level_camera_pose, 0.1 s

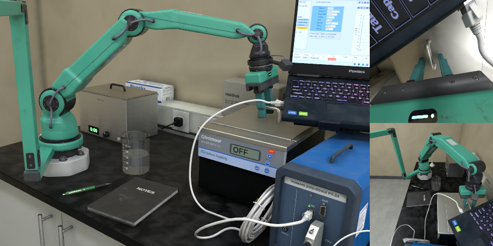R 238 270 1045, 19 98 -3, -60 9 -79, 34. Camera 493, 1 28 96, 100 -3 0
R559567511519598497440509421034

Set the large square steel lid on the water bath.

R559566511519598497440509421038
